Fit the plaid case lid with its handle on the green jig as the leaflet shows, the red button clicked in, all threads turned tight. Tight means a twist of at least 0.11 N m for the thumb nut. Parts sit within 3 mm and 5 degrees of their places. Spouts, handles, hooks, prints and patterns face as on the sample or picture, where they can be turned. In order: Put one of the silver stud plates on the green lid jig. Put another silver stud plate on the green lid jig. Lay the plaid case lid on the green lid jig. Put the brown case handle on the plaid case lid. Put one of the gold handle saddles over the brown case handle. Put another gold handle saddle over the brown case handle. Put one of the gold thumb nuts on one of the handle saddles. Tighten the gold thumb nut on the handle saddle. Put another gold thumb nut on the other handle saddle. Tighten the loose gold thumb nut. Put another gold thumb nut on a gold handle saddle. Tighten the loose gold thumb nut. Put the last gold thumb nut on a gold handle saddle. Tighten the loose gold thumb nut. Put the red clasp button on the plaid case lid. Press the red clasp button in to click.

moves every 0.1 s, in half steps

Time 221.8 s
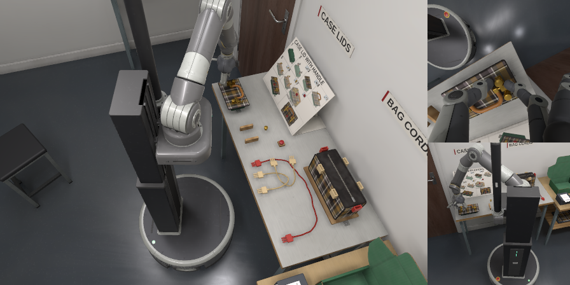C557 R515815559500600500529500596022t500476676i530625657m500521678r470624657e501666502

R502500500498392500500
R500500500500392500500
R500498498500394500500
R500500498500394500500
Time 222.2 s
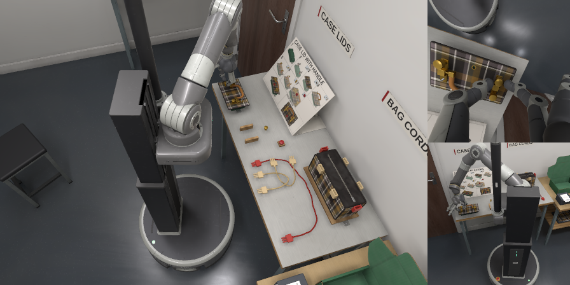C557 R516815559500600500440500580022t500476676i530625657m500521678r470624657e510668499

R500500500500392500500
R500500500500394500500
R500500498500394500500e530510487
R500500498500392500500
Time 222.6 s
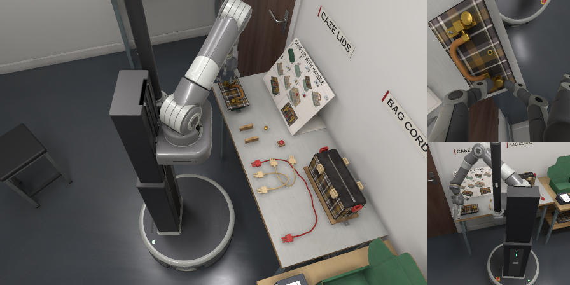C557 R516815559500600500400500509022t500476676i530625657m500521678r470624657e517670496

R498500500500392500500
R500502500500396500500
R500504500500400500500
R500504500498434500500
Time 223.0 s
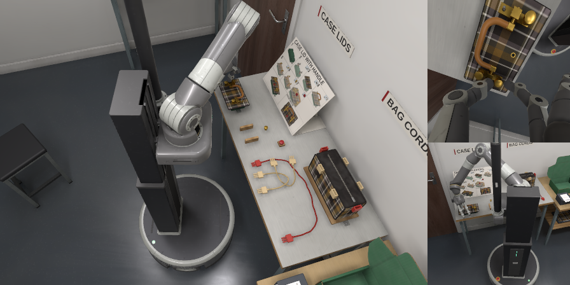C557 R516815559500600500419500442022t500476676i530625657m500521678r470624657e524673493

R500502500500476500500
hold
hold
hold
Rt500506500m500495500
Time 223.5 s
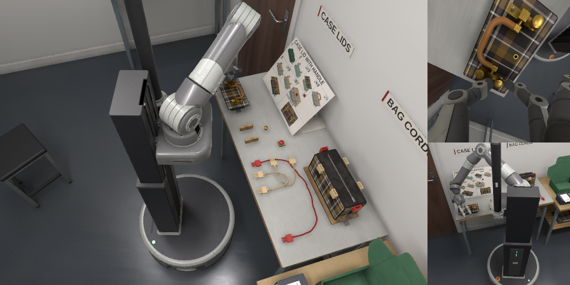C557 R516816559500600500425500433022t500476676i530625657m500521678r470624657e525674493

R500498500
Rt500506500m500495500
Rt500502499m500498499
Rt500504498i500498502m500493497r500497503
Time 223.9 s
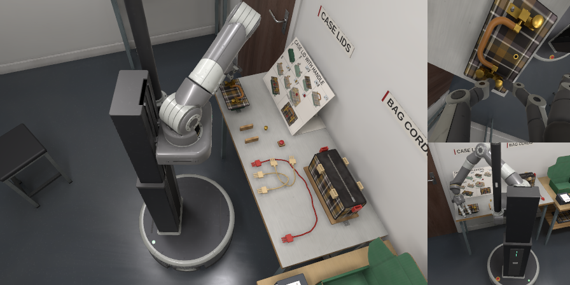C557 R516816560500600500425500434015t500480676i530625657m500519679r470624657e525674493

Rt500506497i500493506m500490496r500493506
Ri500491508r500493506
Rt500506498i500491507m500490497r500492506
R500498500500512500500i500492506r500492506
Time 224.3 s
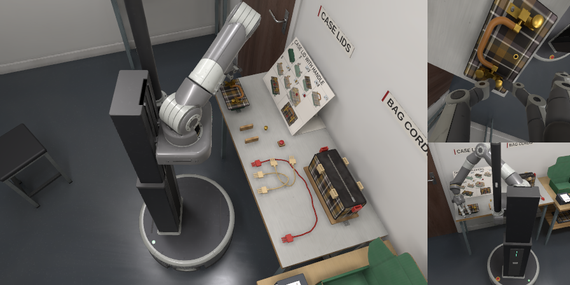C557 R516816560500600500424500435013t500481676i530613666m500517678r470616664e525674493

R500498500500552500500i500493505r500492506
R500498500500590500500r500492505
R500500500500604500500r500492505
R500500498500606500500i500501499r500493504
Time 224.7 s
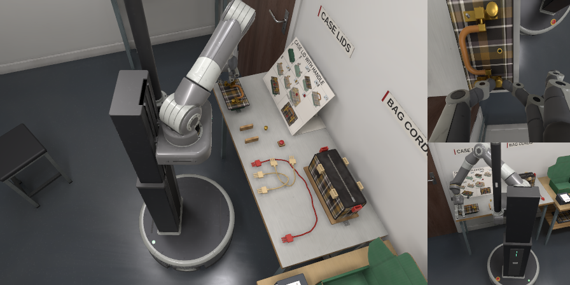C557 R516816560500600500400500496013t500481676i530606671m500517678r470606671e521672495

R500498498500608500500r500493504
R500500500500608500500e462486515
R500500500500608500500m500490496r500495502
R500498500500608500500
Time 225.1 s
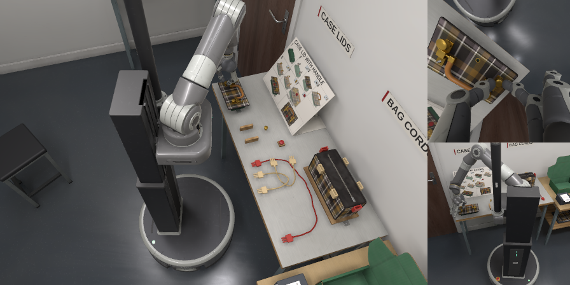C557 R516816560500600500430500572013t500481676i530603673m500517678r470599675e513669498

R500500500500608500500r500497501
R500500498500608500500r500496502
R500500498500606500500
R500500500500606500500
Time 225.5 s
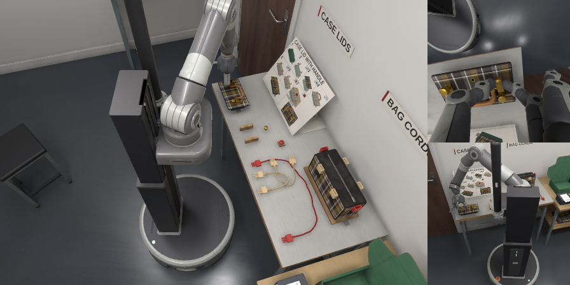C557 R516816559500600500507500600013t500481676i530603673m500517678r470595676e505667501

R500498500500608500500
R500498500500608500500
R500500500500606500500
R498500500500606500500
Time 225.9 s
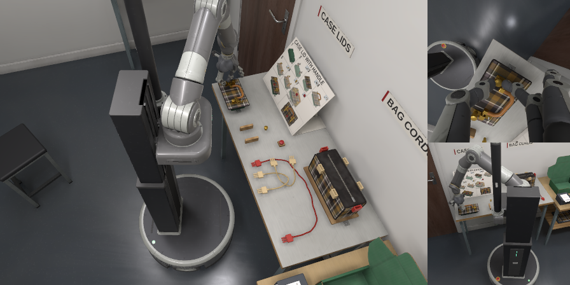C557 R516815559499600500579501562012t500481676i530603673m500516678r470594677e496667504

R498500500500608498500e448502517
R500500500500608498500t500505498m500493497r500501499
R500500500500606500500i500507495r500504498
R500500500502606500500i500508495m500493498r500506497
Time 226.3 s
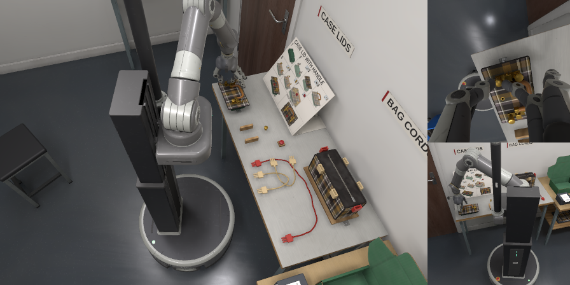C557 R516815559500600500599500483012t500482676i530603673m500516677r470596675e486668508

R500500500500608498500i500509494r500506497
R500502500500608500500
R500502500500606500500r500503498
R500502498500608500500
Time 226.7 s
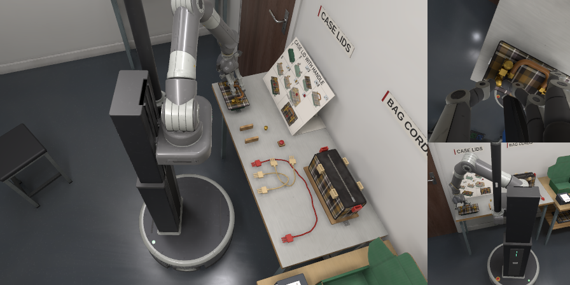C557 R516815559500600500562500421011t500482675i530609670m500516678r470601673e476670510

R498502500500608498500
R498502500500608498500
R500502500500606500500
R500502500500596500500i500504497m500492497r500501500e452530513
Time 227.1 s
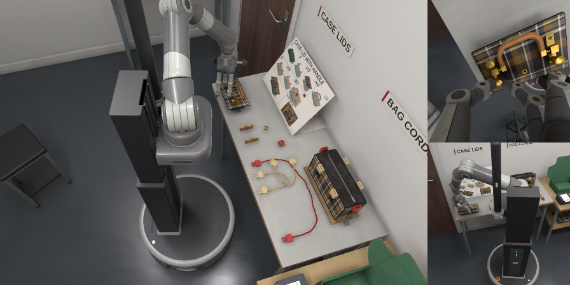C557 R516815559500600500474500404010t500483675i530609670m500516678r470602672e465675513

R498502500500556500500
hold
R500502500t500502500
hold
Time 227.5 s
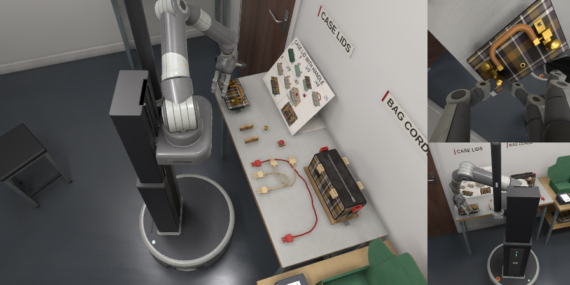C557 R516815559500600500458500409010t500483675i530609670m500516678r470603672e461677514

Ri500503498m500495498
Rt500501500i500501499m500498500
R500502500t500499500i500499500m500501500
Rt500497500i500499501m500502500
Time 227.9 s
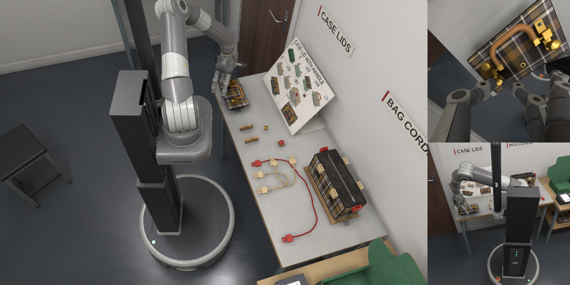C557 R516815560500600500458500409011t500483675i530608670m500518678r470603672e461677514

Rt500496500i500498502m500503500
Ri500497502
R500500498500500500500i500499500m500502500
Ri500502499
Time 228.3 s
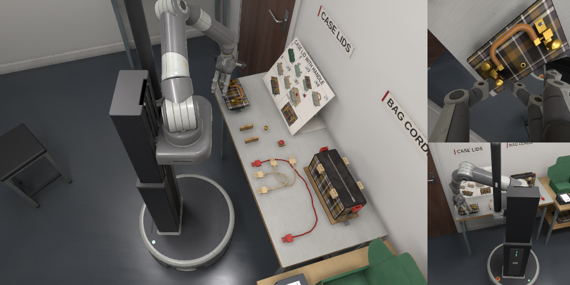C557 R516815560500600500459500409018t500480675i530603673m500520678r470603672e461677514

Rt500498500i500512492r500509495
R500498500i500510494r500515490
R500498500500490500500t500498500i500513490r500515489
R500498500500450500500i500507494r500512491
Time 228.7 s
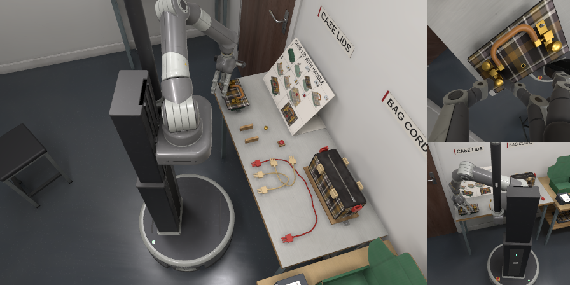C557 R516815560500600500467500406020t500478675i530616665m500521678r470618662e462677514

R500500498500410500500i500511491r500508494
R502498498500394500500
R500498500500392500500r500501499
R500500500500392500500r500501499
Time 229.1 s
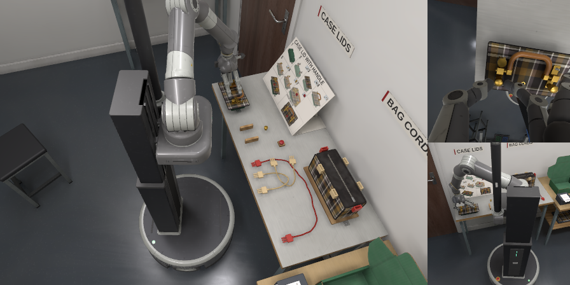C557 R516815559500600500546500411020t500477675i530624658m500521678r470623659e471671511

R500500500500392500500r500502498
R500500500500392500500
R500498500500392500500
R500498498500394500500r500503497
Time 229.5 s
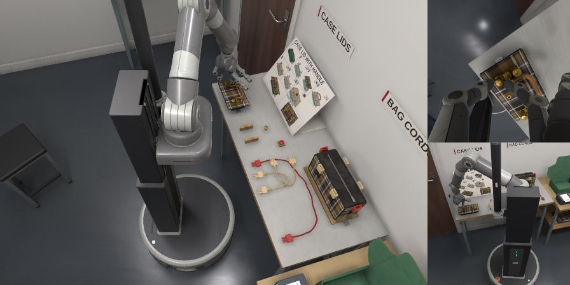C557 R516815560501600500597500475020t500477675i530624658m500521678r470623659e482668508

R500500498498394500500
R500500500500392500500
R500500500500392502500
R500500498498394502500
